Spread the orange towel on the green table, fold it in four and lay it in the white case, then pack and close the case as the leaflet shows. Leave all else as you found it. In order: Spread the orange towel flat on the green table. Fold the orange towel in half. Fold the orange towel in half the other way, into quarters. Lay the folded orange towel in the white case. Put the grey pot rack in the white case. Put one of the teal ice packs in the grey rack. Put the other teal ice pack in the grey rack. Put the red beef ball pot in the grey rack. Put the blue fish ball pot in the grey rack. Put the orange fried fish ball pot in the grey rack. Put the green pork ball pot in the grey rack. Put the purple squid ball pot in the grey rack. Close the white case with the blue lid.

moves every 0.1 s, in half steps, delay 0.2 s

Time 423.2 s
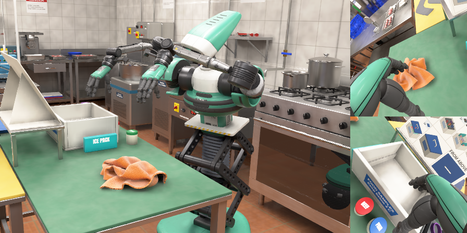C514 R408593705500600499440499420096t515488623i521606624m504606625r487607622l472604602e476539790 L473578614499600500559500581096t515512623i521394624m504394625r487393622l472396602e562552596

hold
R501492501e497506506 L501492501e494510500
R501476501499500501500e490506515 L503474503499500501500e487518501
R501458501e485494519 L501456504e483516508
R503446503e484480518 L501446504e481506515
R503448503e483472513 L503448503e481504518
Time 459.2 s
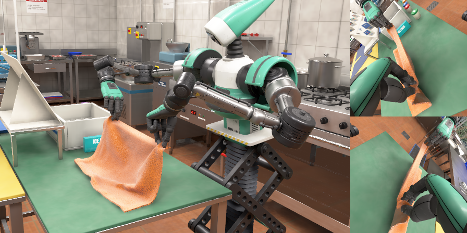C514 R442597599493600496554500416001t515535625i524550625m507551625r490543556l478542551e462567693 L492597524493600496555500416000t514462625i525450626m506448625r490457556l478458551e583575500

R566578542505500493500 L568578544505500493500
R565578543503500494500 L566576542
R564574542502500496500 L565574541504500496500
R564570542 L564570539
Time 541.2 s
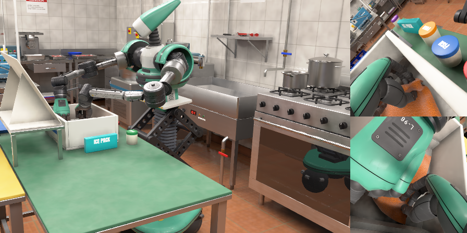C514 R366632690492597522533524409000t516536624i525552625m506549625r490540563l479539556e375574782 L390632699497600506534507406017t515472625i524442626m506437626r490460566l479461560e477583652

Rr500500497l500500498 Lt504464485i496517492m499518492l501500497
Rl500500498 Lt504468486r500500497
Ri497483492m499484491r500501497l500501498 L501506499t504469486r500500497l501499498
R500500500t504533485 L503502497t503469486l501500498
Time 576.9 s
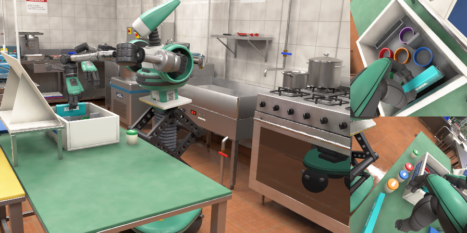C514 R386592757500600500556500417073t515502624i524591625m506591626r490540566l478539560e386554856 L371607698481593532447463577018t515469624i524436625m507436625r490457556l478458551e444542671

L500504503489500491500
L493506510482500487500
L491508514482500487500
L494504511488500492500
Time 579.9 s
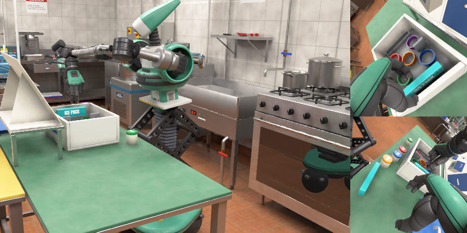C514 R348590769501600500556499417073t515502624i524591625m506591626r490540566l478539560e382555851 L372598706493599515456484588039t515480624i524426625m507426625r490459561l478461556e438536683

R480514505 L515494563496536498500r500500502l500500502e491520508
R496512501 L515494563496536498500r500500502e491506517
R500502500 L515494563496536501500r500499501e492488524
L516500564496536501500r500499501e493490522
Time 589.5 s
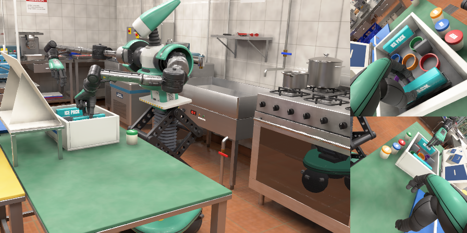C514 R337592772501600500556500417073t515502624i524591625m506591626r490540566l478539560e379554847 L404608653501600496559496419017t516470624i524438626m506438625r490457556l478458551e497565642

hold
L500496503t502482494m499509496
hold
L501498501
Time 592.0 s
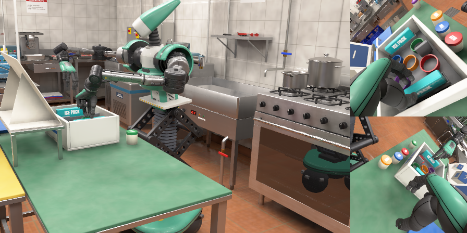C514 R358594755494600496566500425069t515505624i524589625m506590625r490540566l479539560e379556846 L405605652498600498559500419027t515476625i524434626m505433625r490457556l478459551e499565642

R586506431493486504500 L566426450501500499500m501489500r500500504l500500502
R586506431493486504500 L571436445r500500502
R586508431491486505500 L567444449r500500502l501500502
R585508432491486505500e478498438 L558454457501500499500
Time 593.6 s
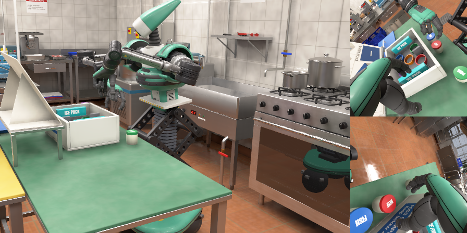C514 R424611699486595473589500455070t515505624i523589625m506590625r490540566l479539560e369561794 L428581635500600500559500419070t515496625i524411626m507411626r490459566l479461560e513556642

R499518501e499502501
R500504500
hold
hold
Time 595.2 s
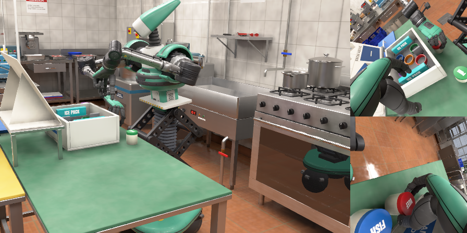C514 R425629697487595472589500455049t515512624i524577626m506576626r490540566l479539560e370569793 L428581635500600500559500419070t515496625i524411626m507411626r490459566l479461560e513557642

Rt501517498i500493499m500496498r500500497l500500497
Rt501519498i499492499m500493498l501500497
Ri499491499m500492498r500500497
Rt501518498i499489499m500490498r500500497l501501497
Rt501517497
Rm500491498r500500497l500500498
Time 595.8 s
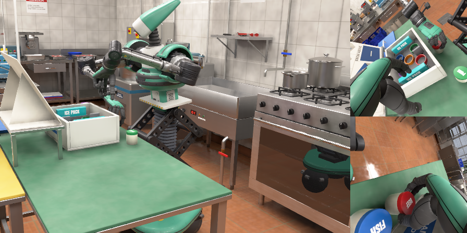C514 R425629697487595472589500455046t515515624i524577625m506576625r490540563l479539557e370569793 L428581635500600500559500419070t515496625i524411626m507411626r490459566l479461560e513557642

Rt501518497i499490498r500500497l500500498
hold
R501490501r500501497l500501498
R501476501
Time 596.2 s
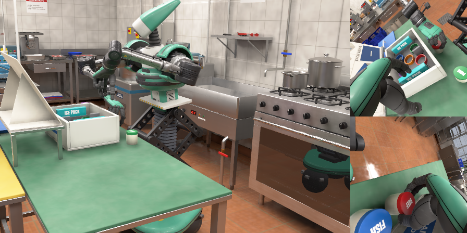C514 R425629697487595473589500455046t515515624i524576626m506575625r490540559l479540554e370569793 L428581635500600500559500419070t515496625i524411626m507411626r490459566l479461560e513557642

R500454500
R500434500t502519497r499501499l500501499e496464501
R499414499e494454503
R500400500e496452501
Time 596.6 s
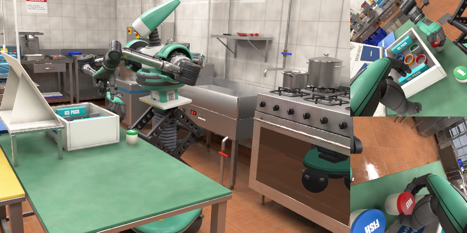C514 R425622697487595472589500455046t515515624i524576625m506575625r490541557l479541552e370567793 L428581635500600500559500419070t515496625i524411626m507411626r490459566l479461560e513557642

R500398500r500502499e497456497
R496396498e497456500
R488402487501500501500e502458487
R476414471501500504500e505464479
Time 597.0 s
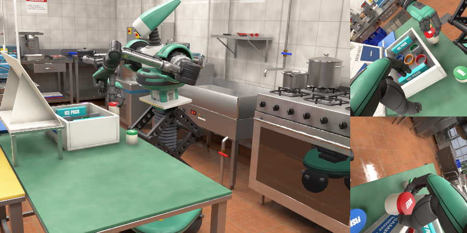C514 R425602697487595472589500455046t515515625i524576625m506575625r490542556l478542551e369558793 L428581635500600500559500419070t515496625i524411626m507411626r490459566l479461560e513556642

R458448449503502506500e510478464
R443480430504502507500e515488451
R442506417505502509500e522494433
R452520416505502512500e528496427
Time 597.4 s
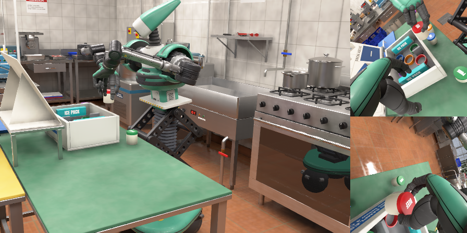C514 R418587690484595474589503454046t515515625i524576625m506575625r490543556l478542551e370551789 L428580635500600500559500419070t515496625i524411626m507411626r490459566l479461560e513557642

R473538432504502513500e526504440
R491552452502502511500e523510451
R499562476501502507500
R499558493
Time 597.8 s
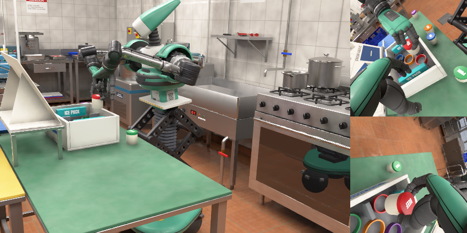C514 R409593674476595478588511454046t515515625i524576625m506575625r490543556l478542551e375550775 L428581634500600500559500419070t515496625i524411626m507411626r490459566l479461560e513557642

R499546501
R500532503
hold
hold
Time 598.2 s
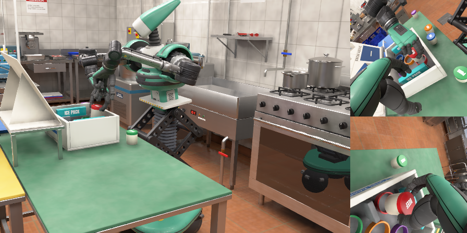C514 R409604672474594479587513453046t515515625i524576625m506575625r490543556l478542551e377555772 L428581635500600500559500419070t515496625i524411626m507411626r490459566l479461560e513557642

hold
R500500500
hold
R501508501
R500512503501500501500
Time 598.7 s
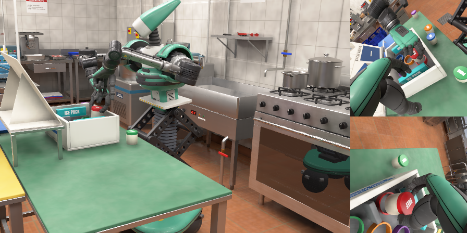C514 R409605672474594478587513453046t515515625i524576625m506575625r490543556l478542551e377556772 L428581635500600500559500419070t515496625i524411626m507411626r490459566l479461560e513557642

R500514503
R501510499
R504508499
R504506499497500497500
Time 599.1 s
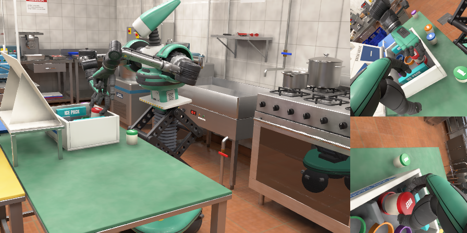C514 R409607673474594479587514453046t515515625i524576625m506575625r490543556l478542551e377557772 L428581635500600500559500419070t515496625i524411626m507411626r490459566l479461560e513557642

R499508501496500493500
R493512504495500488500
R491516505492500486500
R491518505492500486500e491524522
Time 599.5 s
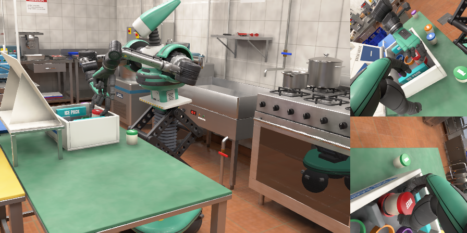C514 R409609672476594478588511453046t515515625i524576625m506575625r490543556l478542551e377559773 L428581635500600500559500419070t515496625i524411626m507411626r490459566l479461560e513557642

R494518505495498491500
R497518503497498494500
hold
hold
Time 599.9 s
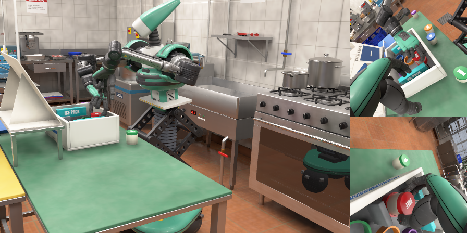C514 R408613673484595473588501453046t515515625i524576625m506575625r490543556l478542551e375564776 L428581635500600500559500419070t515496625i524411626m507411626r490459566l479461560e513557642

hold
Rt501514498i498493499m500494498
Rt500505500i499498500m500498500
R500498500t500499500i500501500m500501500
R500494500t500499500i501501500m500501500 L500500503
R500486500t500498500i501502500m500502500 L498500513500502500500
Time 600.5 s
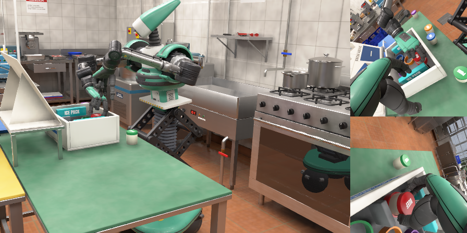C514 R408614673486595473589500454046t515514625i524576625m506575625r490543556l478542551e375565777 L428581635500600500559500419070t515496625i524411626m507411626r490459566l479461560e513557642

R500472503t500498500i500502500m500502500 L496502525500506503500
R493452510t500495500i500506500m500507500r500499501l500499501 L492506551498512504500
R482434522503500500500t500491500i499511500m500512500r500500503l500498504 L490510575497516506500
R466436545506500497500t500493500r500499504l500499503e483468538 L487512594495522507500
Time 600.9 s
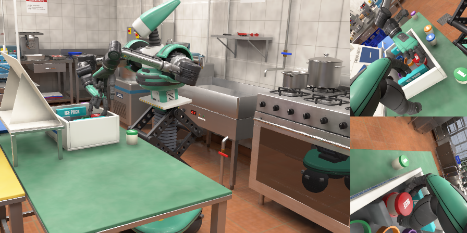C514 R408611673486595473589500454051t515512625i525578626m506577626r490543556l478542551e375564777 L427581637499600500558500418070t515496625i524411626m507411626r490459566l479461560e513557643

R449450569509500495500r500497505l501498503e478476556 L485514604497524508500
R436468581510500493500t500499500r500498506l501499504e478488567 L482514610497526508500
R435480585512500495500l501499504e480496570 L483516611497526508500
R433484587512500495500r500501503l500501503e486496570 L482516610498524510500e477504496
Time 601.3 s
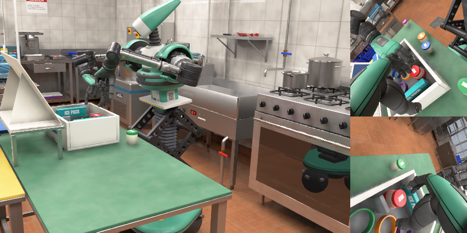C514 R401599682487596476588500453070t515504625i524589626m506589626r490541560l478540555e371558785 L425583655494600497545500411070t515496625i524411626m507411626r490459566l479461560e514558643

R433486587513500493500r500500502l500500502e489496568 L483516608498524510500e470504497
R433486587513500493500e493496563 L483514608498526510500e462506497
R433486587512500495500e496496561 L485516610500526508500
R432486588512500495500e499494558 L483514608501526510500
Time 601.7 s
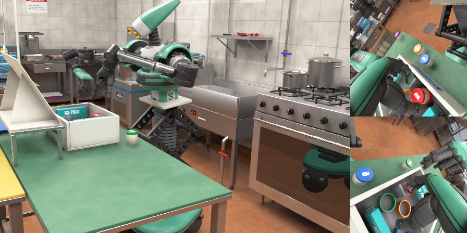C514 R388595700491598483588500453070t515504625i524589626m506589626r490541565l478539559e368557800 L421587678487599496528499404070t515496625i524411626m507411626r490459566l479461560e509559642

R432488588513500493500e501496554 L485520607501526510500
R433486587513500493500e502494547 L485532601500526511500
R435486585512500495500e504494543 L487552589500528511500
R439486578512498495500e504492534 L491574563502528511500
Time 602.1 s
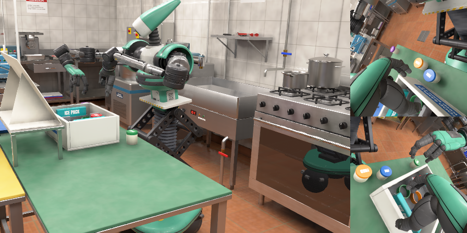C514 R374592719496599491588500453070t515504625i524589626m506589626r490540566l478539560e368556812 L417591701480598498509500400070t515496625i524411626m507411626r490459566l479461560e498562642

R448492567510498496500 L497594538502526511500
R466504543507500496500 L501596516503522509500
R484514521 L503584503501516507500
L501562499501512504500
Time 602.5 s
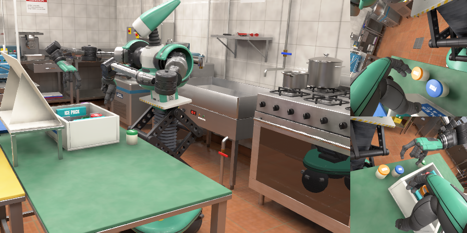C514 R362590736499600498589500454070t515504625i524589626m506589626r490540566l478539560e369555820 L414606716473596503489500401070t515496625i524411626m507411626r490459566l479461560e489569644

R499504501501500501500 L501538499500508503500
R500500500 L501516499
hold
hold
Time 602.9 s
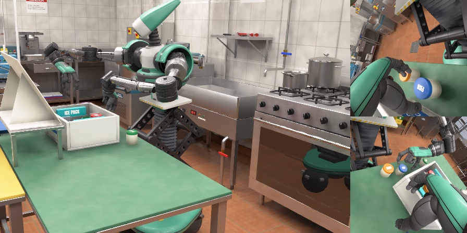C514 R359592739500600500589499454070t515504625i524589626m506589626r490540566l478539560e369556822 L414620716470595506480500402070t515496625i524411626m507411626r490459566l479461560e490576645

hold
hold
hold
L499500499
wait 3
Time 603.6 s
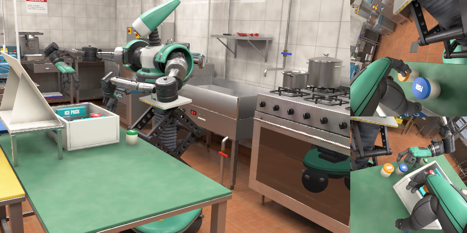C514 R359592739500600500589500454070t515504625i524589626m506589626r490540566l478539560e369556822 L414620716470595506480500402070t515496625i524411626m507411626r490459566l479461560e491576645

L503508497t500496500i499502500m500505500
L504520496e507500499
L504530496t500496500m500505500e506502500
L500532497t500496500i500502500m500505500
L500526500t500496500m500506500
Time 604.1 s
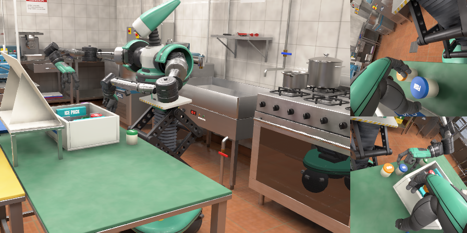C514 R359592739500600500589500454070t515504625i524589626m506589626r490540566l478539560e369556821 L415622716470595506480500402065t515493625i523413626m507415626r490459566l479461560e491576645

L500518500t500496500i500502500m500506500
Lt500496500i500502500m500506500
L500504500t500496500i500503500m500506500
Lt500496500m500506500
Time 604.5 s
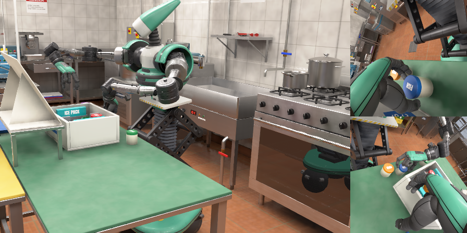C514 R359592739500600500589500454070t515504625i524589626m506589626r490540566l478539560e369556821 L415628715470595506480500402056t515489625i523414626m507421626r490459566l479461560e492577646

Lt500501500i500503500m500501500
Li500503499m500500499
Li500504500
Li500505500
Li500505500
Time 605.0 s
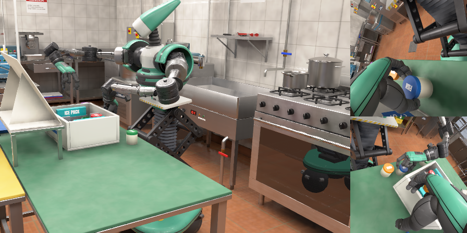C514 R359592739500600500589500454070t515504625i524589626m506589626r490540566l478539560e369556821 L415628715470595506480500402052t515489625i523420625m507424626r490459566l479461560e492578646

Li500506500
Li500506500
Lt500495500i500502500m500502500
Lt501488499i500503499m500505499r500500497l500499498
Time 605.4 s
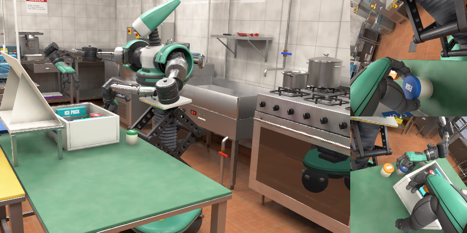C514 R359592739500600500589500454070t515504625i524589626m506589626r490540566l478539560e369556821 L415628715470595506480500402050t515489625i523425626m506425625r490459566l479461560e492578646

Lt501481497i499506498m500507498l500500497
Lt501481497i499508498m500507498r500500497l501500497
Lt501481497i499511498m499509497r500500497l501500497
L501492501m499510498r500500497
L501482501r500500497l500500498
